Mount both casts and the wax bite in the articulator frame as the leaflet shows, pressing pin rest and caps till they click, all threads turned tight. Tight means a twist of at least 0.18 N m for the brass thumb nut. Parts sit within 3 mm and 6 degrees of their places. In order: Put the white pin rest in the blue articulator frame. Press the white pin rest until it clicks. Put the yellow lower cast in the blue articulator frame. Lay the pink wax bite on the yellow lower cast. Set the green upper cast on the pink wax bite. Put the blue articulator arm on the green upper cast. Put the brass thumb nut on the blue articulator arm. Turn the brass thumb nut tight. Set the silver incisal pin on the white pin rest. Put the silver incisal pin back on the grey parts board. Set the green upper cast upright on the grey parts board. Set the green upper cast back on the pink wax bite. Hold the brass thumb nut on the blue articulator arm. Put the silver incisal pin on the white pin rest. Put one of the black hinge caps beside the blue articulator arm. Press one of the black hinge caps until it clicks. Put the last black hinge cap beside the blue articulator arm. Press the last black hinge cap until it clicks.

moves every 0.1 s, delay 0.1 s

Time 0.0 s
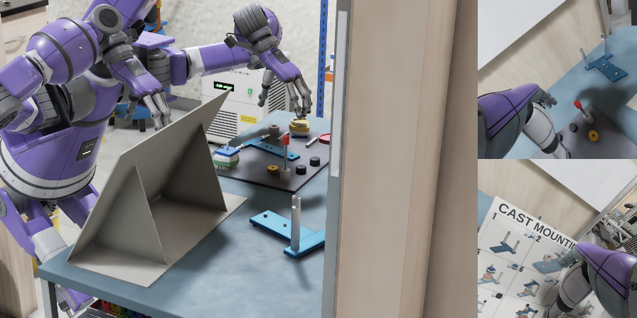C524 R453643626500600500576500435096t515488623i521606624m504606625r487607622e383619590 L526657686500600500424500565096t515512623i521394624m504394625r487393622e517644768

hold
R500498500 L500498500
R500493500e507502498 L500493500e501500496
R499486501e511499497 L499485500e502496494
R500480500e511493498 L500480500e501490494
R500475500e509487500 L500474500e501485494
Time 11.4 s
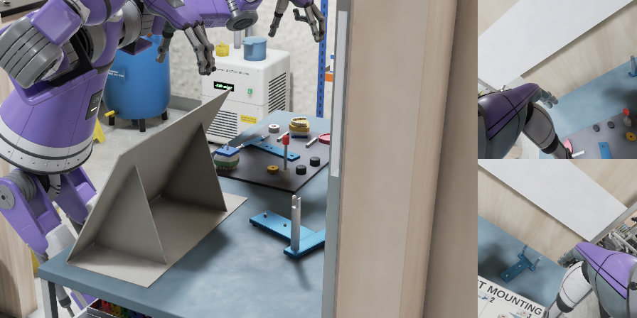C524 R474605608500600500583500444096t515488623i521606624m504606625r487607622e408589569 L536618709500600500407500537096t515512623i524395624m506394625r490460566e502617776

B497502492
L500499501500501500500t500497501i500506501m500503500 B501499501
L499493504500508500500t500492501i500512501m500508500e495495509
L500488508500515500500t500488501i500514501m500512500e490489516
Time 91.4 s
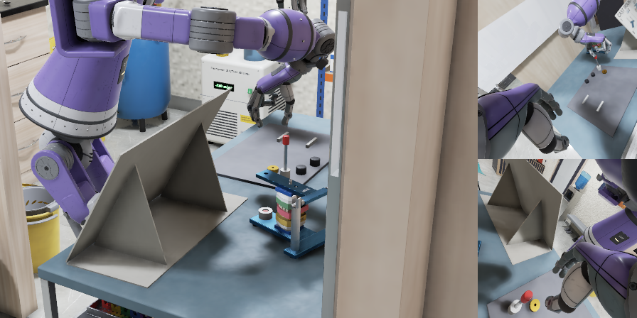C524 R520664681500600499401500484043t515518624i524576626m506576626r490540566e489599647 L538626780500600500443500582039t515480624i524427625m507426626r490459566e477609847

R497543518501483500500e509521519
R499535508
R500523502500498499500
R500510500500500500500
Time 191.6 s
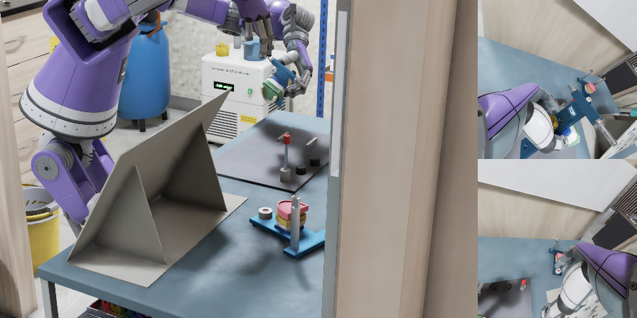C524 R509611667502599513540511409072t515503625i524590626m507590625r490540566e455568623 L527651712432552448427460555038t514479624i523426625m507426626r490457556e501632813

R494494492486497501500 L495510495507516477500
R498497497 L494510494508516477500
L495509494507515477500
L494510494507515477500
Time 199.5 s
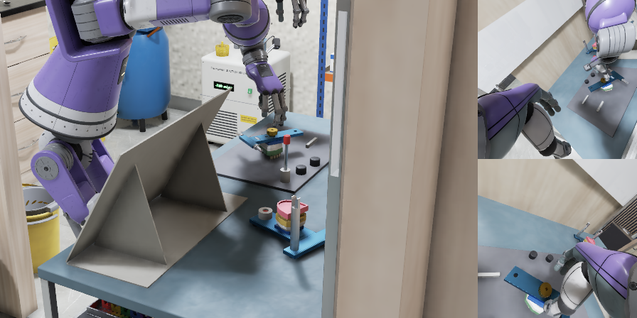C524 R522671708500600500541500409056t515511624i524582625m506583625r490540566e496588668 L538626780500600500443500582058t514490624i523417626m506417625r490460566e475603848

R499529501e503530500
R499526501e502527500
R499522500e501524499
R500517500e500523497
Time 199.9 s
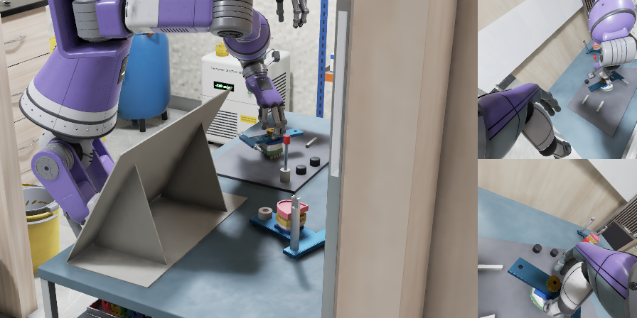C524 R522681708500600500541500409056t515511624i524582625m506583625r490540566e497597668 L538626780500600500443500582058t514490624i523417626m506417625r490460566e475602848

R500509500e499515497
R500504500
hold
L500501501
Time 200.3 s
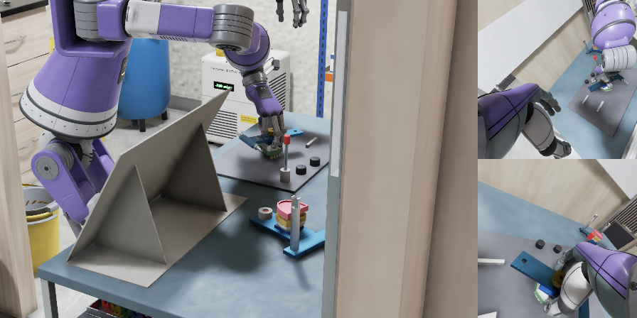C524 R522685708500600500541500409056t515511624i524582625m506583625r490540566e497603667 L538626780500600500443500582058t514490624i523417626m506417625r490460566e475602848

Rt500504500i500497500m500497500
Rt500506500i500495500m500495500
Ri500495500m500495500
Rt500504500i500495500m500495500
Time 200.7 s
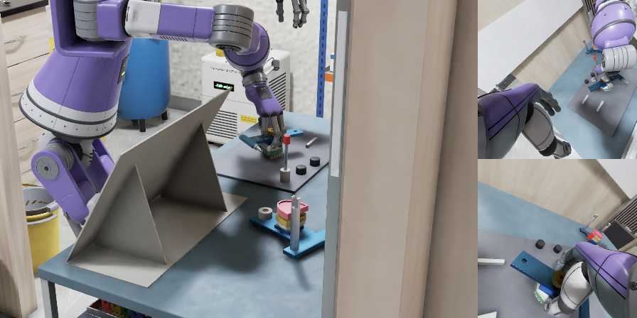C524 R521685708500600500541500409049t515515624i524579625m506579625r490540566e496603667 L538626780500600500443500582058t514490624i523417626m506417625r490460566e475602848

Rt500504500i500495500m500495500
Ri500495500m500495500
Rt500504500i499500500m500501500
R500500500t500505499i499498499m500498499
Rt501516497i499493499m500492498r500500498
Rt502525494i499486498m500486496r500500497
R500498500t502527493i499486498m500485496
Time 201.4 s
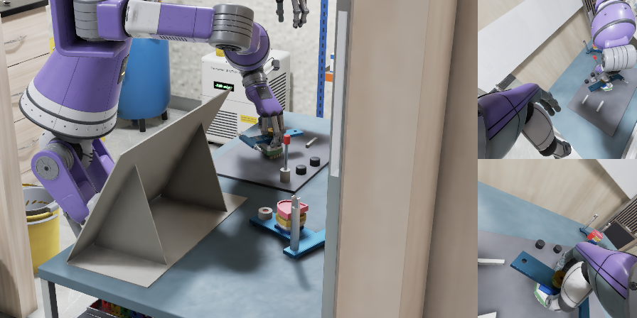C524 R522685708500600500541500409040t515520624i523575625m506576625r490540565e496603667 L538626780500600500443500582058t514490624i523417626m506417625r490460566e475602848

R500487500t502528492i499485497m499484495r500500497
R500474500r500500497
R501460500t503528492
R500452500r500500497e497470493
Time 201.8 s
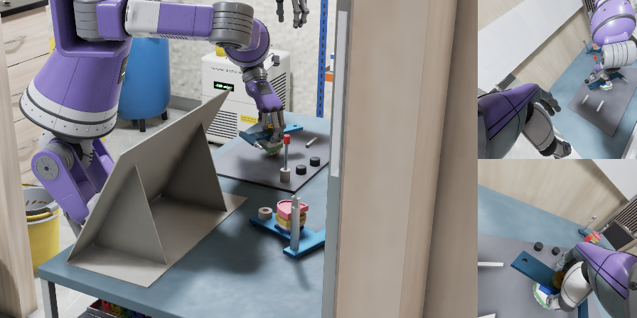C524 R522679708500600500541500409038t514521624i524574625m506574625r490540561e496598665 L538626780500600500443500582058t514490624i523417626m506417625r490460566e475602848

R503448495500497500500e494466489
R506451490499493500500e491468483
R511455481500487500500r500501498e486471474
R515462473500482501500e481474466
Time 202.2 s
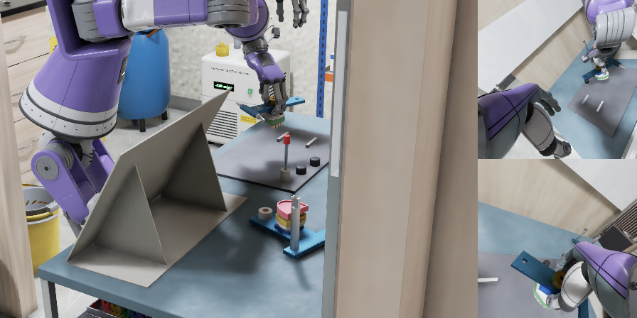C524 R523659705501600500547500412038t515521624i524574625m506574625r490540559e492585658 L538626780500600500443500582058t514490624i523417626m506417625r490460566e475603848

R518470465500478500500e475478458
R517477461500476500500m500485496r500501499
R514485457500475500500
R512489454500475500500
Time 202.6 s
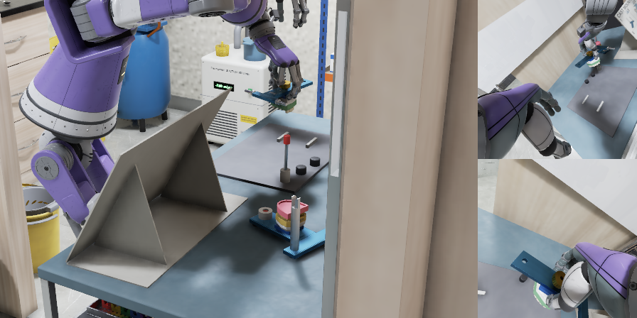C524 R530648691500600500572500430038t515521624i524574625m506574625r490542557e480579639 L538626780500600500443500582058t514490624i523417626m506417625r490460566e475603848

R510493452500475500500r500501499e457504452
R509495450500474500500e453508454
R507497450500474500500e453510460
R506499450500474500500e454514466
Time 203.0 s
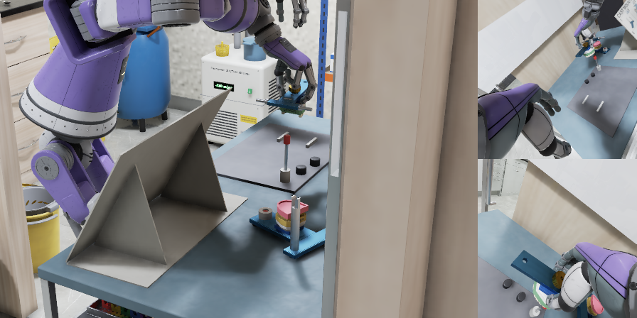C524 R533645671500600500592501460038t515521624i524574625m507574626r490543556e461582621 L538626780500600500443500582058t514490624i523417626m506417625r490460566e475603848

R505498449500474499500e456513472
R503500449500475499500
R500502450500475499500
R497502450499475500500
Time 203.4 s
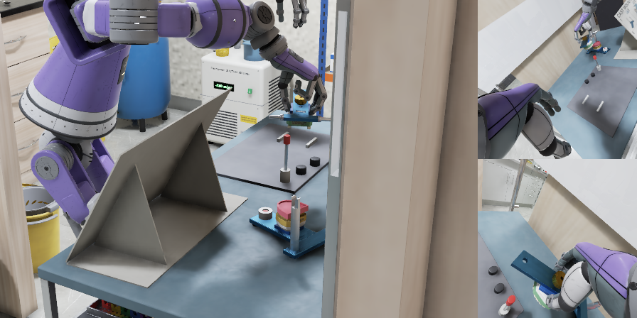C524 R535645650500600501600500495038t515521624i524574625m507574626r490543556e444588612 L538626780500600500443500582058t514490624i523417626m506417625r490460566e475603848

R494503449499475500500
R493503450500476500500
R491505450500477500500
R490505451499477499500
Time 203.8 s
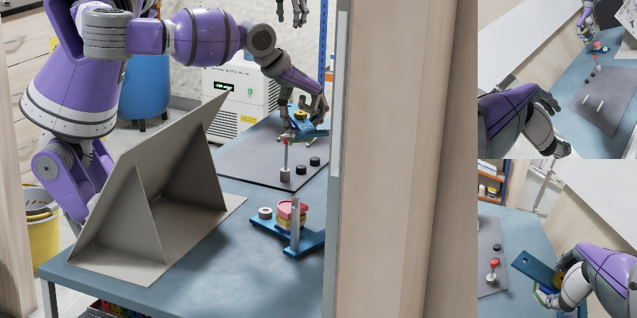C524 R532647630500600501596500528038t515521624i524574625m507574626r490543556e436593609 L538626780500600500443500582058t514490624i523417626m506417625r490460566e475603848

R489507451499476499500
R490510453500477500500t504528492m499485495e510505502
R492520461500481500500e516506503
R494530472499486500500e515508504 L500500500
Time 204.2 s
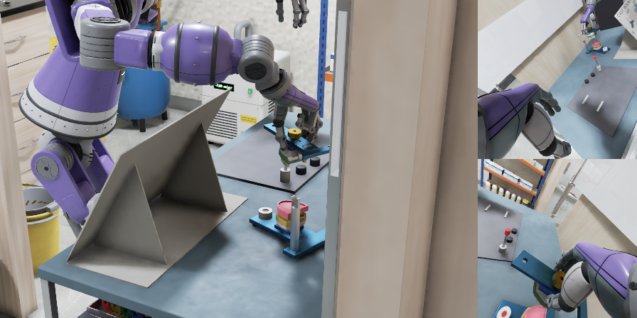C524 R527651610500600501582499557038t515520624i524574625m507574626r490543556e439596609 L538626780500600500443500582058t514490624i523417626m506417625r490460566e475603848

R497532486499492500500
R499525495499497500500
R499515500
hold
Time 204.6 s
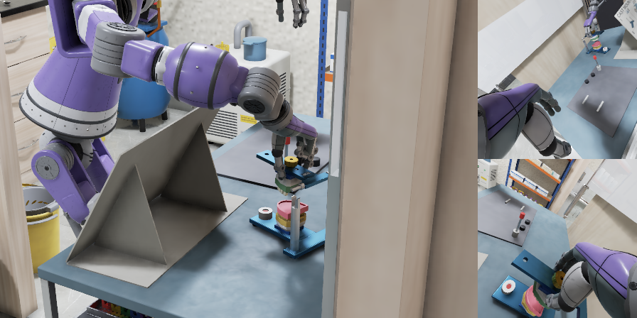C524 R526663605500600500576500565038t516520624i524574625m506574626r490543556e442600610 L538626780500600500443500582058t514490624i523417626m506417625r490460566e475602848

R500499500
R500499500
hold
Re501496500
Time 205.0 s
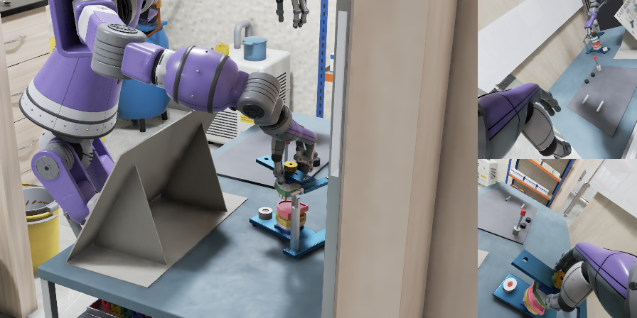C524 R526663605500600500576500565038t516520624i524574625m506574626r490543556e442600610 L538626780500600500443500582058t514490624i523417626m506417625r490460566e475602848

hold
Re502490501
hold
hold
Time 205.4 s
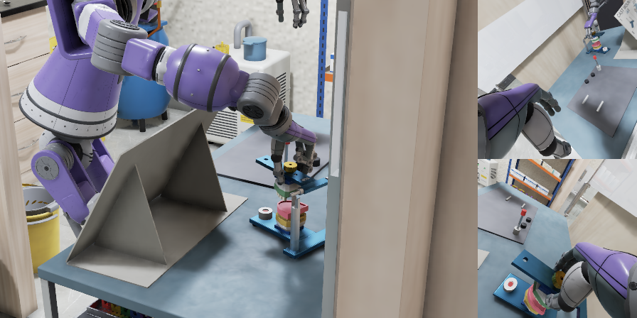C524 R526663605500600500576500564038t516520624i524574625m506574626r490543556e443597610 L538626780500600500443500582058t514490624i523417626m506417625r490460566e475602848

hold
R500500501499500499500
R500500501498500497500
R500500501498500496500
R500500501498499496500
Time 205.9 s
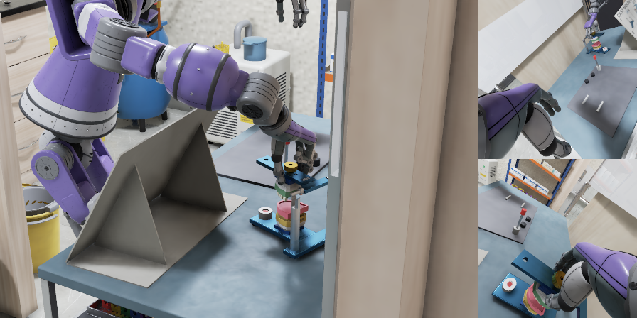C524 R526664605502600498576499564038t516520624i524574625m506574626r490543556e441597610 L538626780500600500443500582058t514490624i523417626m506417625r490460566e475602848

R500502501498499497500
R500503501498500498500
R500504500
R500504500
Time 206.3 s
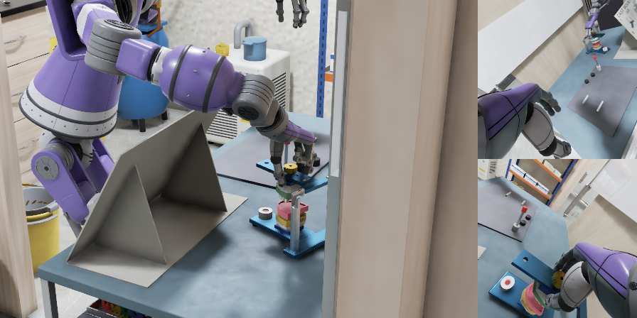C524 R526665605506600495576498565038t516520624i524574625m506574626r490543556e439598609 L538626780500600500443500582058t514490624i523417626m506417625r490460566e475602848

R500505500
R500505501t501528492
R500505501
R500504500
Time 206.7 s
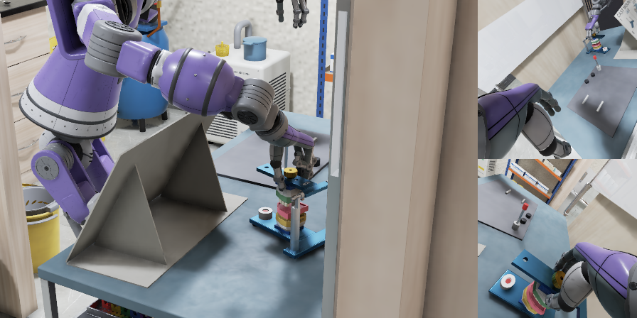C524 R526668605506600495576498565038t515520624i524574625m506574626r490543556e440599609 L538626780500600500443500582058t514490624i523417626m506417625r490460566e475602848

R500503500
hold
hold
hold
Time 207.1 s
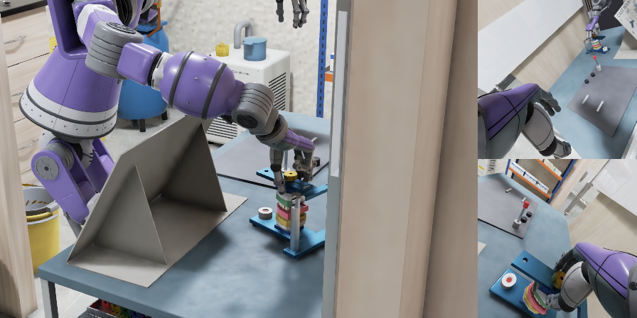C524 R526669605506600495576498565038t515520624i524574625m506574626r490543556e440599609 L538626780500600500443500582058t514490624i523417626m506417625r490460566e475602848

R499500500501500500500
R499502499502500500500
R499504499
R500504500
R500502500
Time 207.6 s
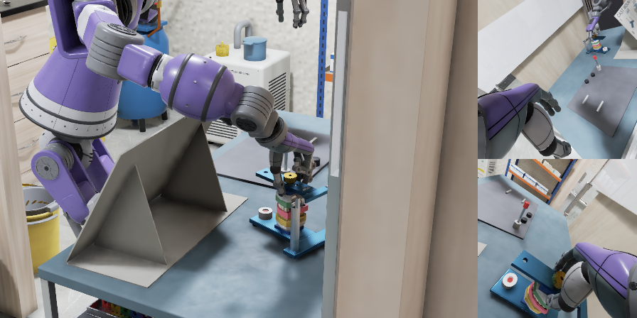C524 R526670605506600497576497565038t515520624i524574625m506574626r490543556e441600609 L538626780500600500443500582058t514490624i523417626m506417625r490460566e475602848

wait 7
R500502500t502517496i499491498m500491497
Rt500503500i500498500m500498500
Rt500499500i500501500m500501500
Rt500499500i500502500m500502500
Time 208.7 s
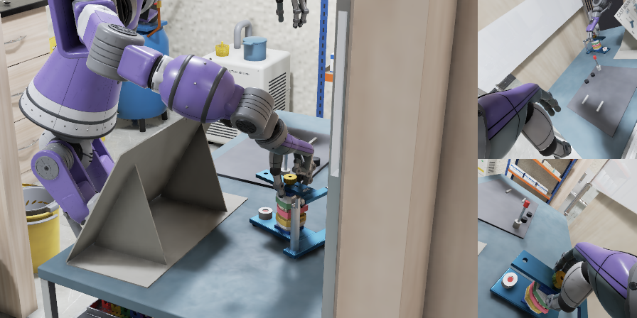C524 R526671605506600497576497565041t515519624i524575626m506575626r490543556e441600609 L538626780500600500443500582058t514490624i523417626m506417625r490460566e475602848

Rt500499500i500502500m500502500
R500501500t500498500i500502500m500503500
Rt500494500i500505500m500505500r500499503
Ri500504500m500504500r500499505
Ri500502500m500501500r500499505
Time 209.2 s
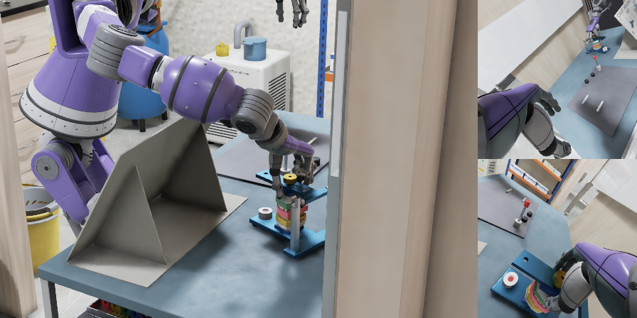C524 R526671605506600497576497565051t515514624i524580626m507580626r490542558e441600609 L538626780500600500443500582058t514490624i523417626m506417625r490460566e475602848

Rt501500500r500499506
R500497500t500501500r500499505
R500492500500498501500r500499504
R500487500501495502500t500501500
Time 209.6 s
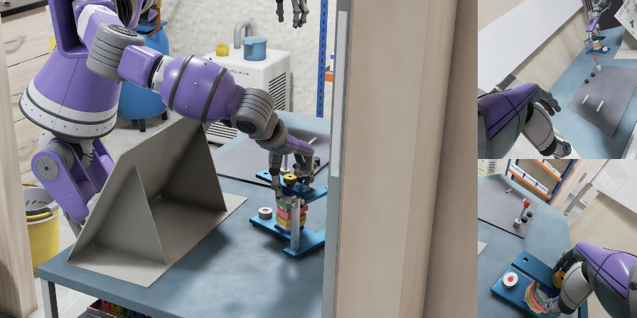C524 R526670605506600497576497565051t515514624i524580626m507580626r490541565e441600609 L538626780500600500443500582058t514490624i523417626m506417625r490460566e475602848

R500487501501491503500
R500490501501489503500
R501493501501488504500
R501495500501489503500
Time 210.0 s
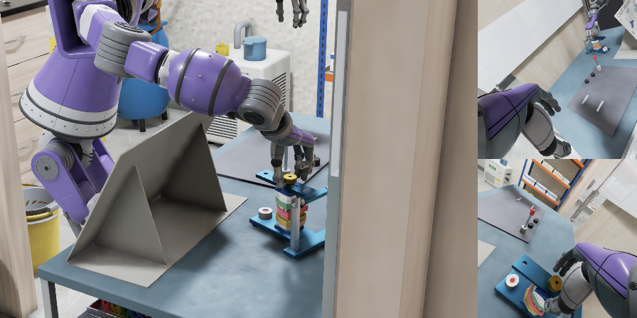C524 R526665606502600499566499576051t515514624i524580626m507580626r490541565e446599611 L538626780500600500443500582058t514490624i523417626m506417625r490460566e475602848

R500498500501494502500
hold
hold
hold
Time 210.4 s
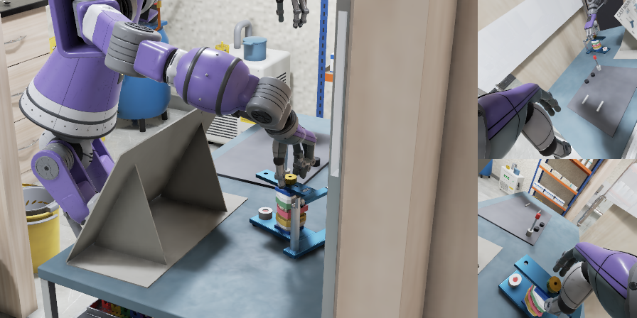C524 R526665606500600500561500579051t515514624i524580626m507580626r490541565e449600612 L538626780500600500443500582058t514490624i523417626m506417625r490460566e475602848

Rt500504500i500495500m500495500
Rt500510500i500490500m500489500
Rt500512500i500488500m500487500
Rt500511500i500487500m500488500
Rt500509500i499494500m500494499
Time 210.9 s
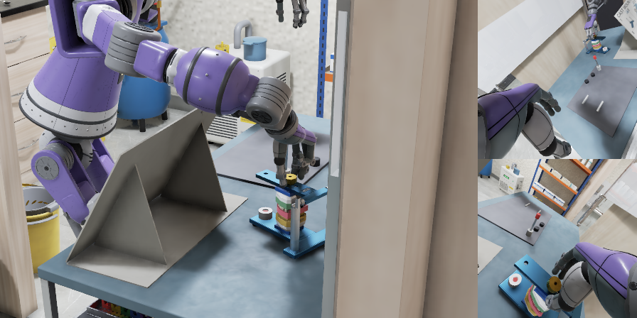C524 R526665606500600500561500579034t515522624i524571626m507570626r490541565e449600612 L538626780500600500443500582058t514490624i523417626m506417625r490460566e475602848

Rt500503500i499495500m500496500
Ri499499500
R500500500t501511497i499491498m499493498
Rt503526491i498485495m499487494r500500497
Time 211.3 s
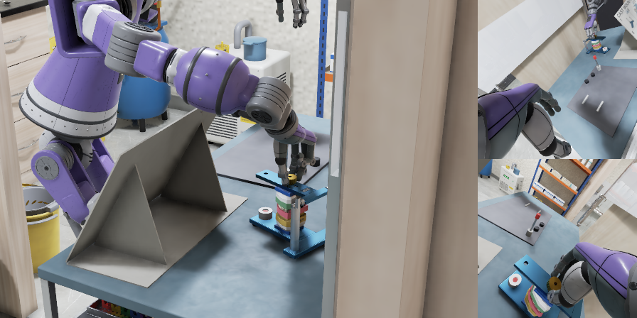C524 R526665606500600500561500579020t515528625i524565626m506563626r490541565e449600612 L538626780500600500443500582058t514490624i523417626m506417625r490460566e475602848

R500500500t503531487i498482493m499485492
R500500500500502500500t503525491i498486495m500490495r500500497
R500501500500507500500t502522493i498487496m500491497r500500497
R500501500500514500500t502519494i498488496m500492497
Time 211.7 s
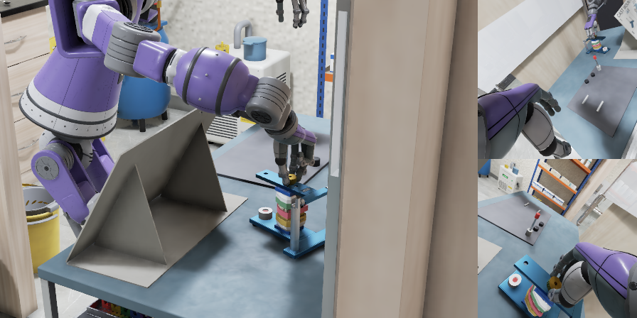C524 R526665606500600500564500576017t515530624i524563626m506561625r490541562e448600612 L538626780500600500443500582058t514490624i523417626m506417625r490460566e475602848

R500502499500522500500t502516495i498490497m500494498r500500497
R500502499500525500500t502509498i498493499m500496499r500501497
R500502499500522500500t503505499i498495499m500498499e482495494
R500502499500515500500t505504499r500501498
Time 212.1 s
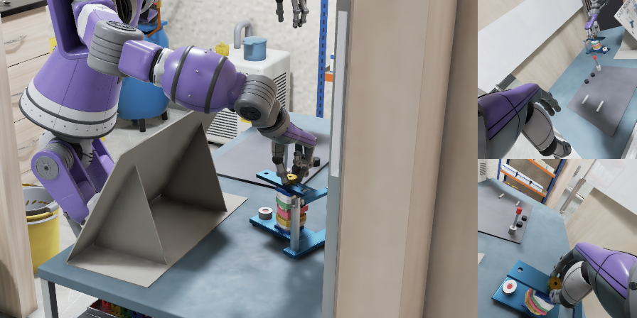C524 R526665606500600500584500554018t512530624i524563626m507562625r490542558e439598609 L538626780500600500443500582058t514490624i523417626m506417625r490460566e475603848

R500502500500508500500i499496499r500501500
Rt506504500r500500501
Rt506506499
Rt507510498i499494498m500496499
R500502500500504500500t506508498i499495498m500497499r500501499
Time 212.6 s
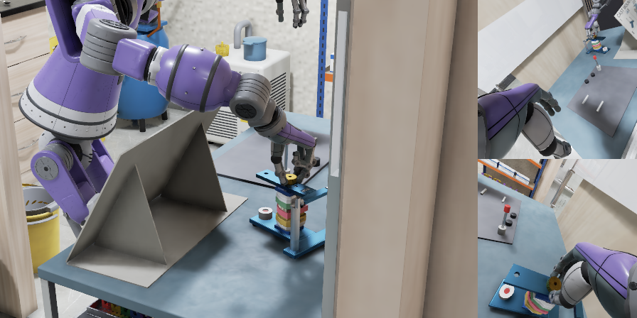C524 R526665605500600500588500547018t513528624i524563626m506561625r490542558e438598609 L538626780500600500443500582058t514490624i523417626m506417625r490460566e475603848

R499502499500515501500
R499502500500521500500t506507499
R500501500500514500500t507509498i499494499m499496499
Rt509513497i498492498m499494498r500500499
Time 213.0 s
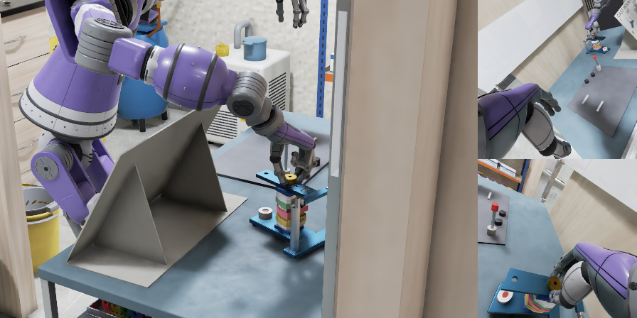C524 R526665605500600500596500530018t511529624i524563625m507561625r490543558e434597608 L538626780500600500443500582058t514490624i523417626m506417625r490460566e475603848

R500501500500501500500
Rt509510498i498493498m500498499r500500499
Rt508507499i498494498m500499500
R500501500500505500500t506504499i498495498m500501500
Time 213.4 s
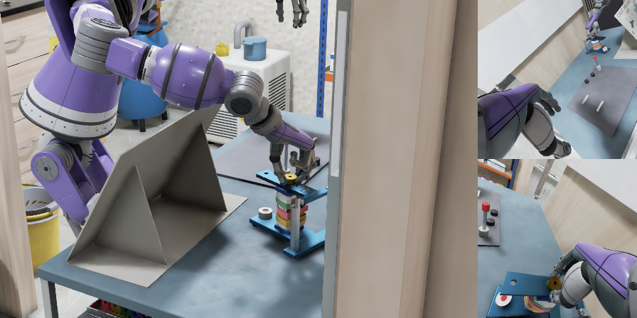C524 R526665605500600500596500528017t511530624i525563626m506560625r490543557e434597608 L538626780500600500443500582058t514490624i523417626m506417625r490460566e475603848

R500502501500516501500t506503500i499496499r500499502e493502499
R500502500500521500500r500499503
R500501501500514500500t508506499i499494499m500498499
Rt509509498i498493498m500497499r500500501
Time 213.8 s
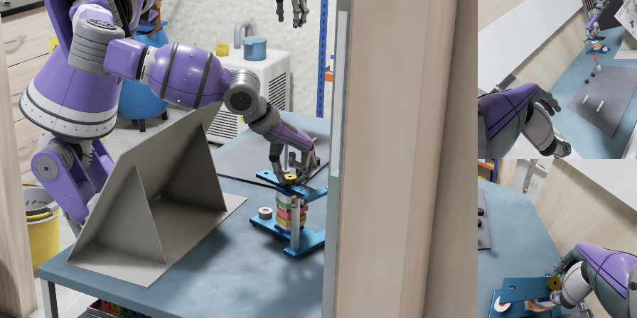C524 R526665605500600500600500509018t511528624i524563626m506560625r490542559e431597608 L538626780500600500443500582058t514490624i523417626m506417625r490460566e475603848

R500501501t508508498r500501499
Rt505508498i499494498
Rt503505499i500497499m500499500r500500499
Rt500501500i500499500m500501500r500499501
Rt500499500i500501500
Rt500499500i500502500m500502500
Rt500498500i500503500m500503500
